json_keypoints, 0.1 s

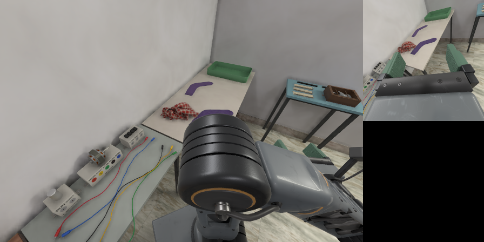R 133 -271 382, 93 -37 -7, -38 -92 -14, 94. Base. Camera 19 137 729, 68 -26 -68, -36 -93 0
{"arm": {"points": [21.6, -226.5, 390.8, 154.3, -218.9, 390.0, 111.2, -323.3, 374.6]}, "base": [0.0, 0.0, 0.000]}

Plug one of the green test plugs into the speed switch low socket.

{"arm": {"points": [20.5, -226.4, 390.8, 153.1, -218.8, 390.2, 110.0, -323.2, 374.7]}, "base": [26.6, 0.0, 0.000]}
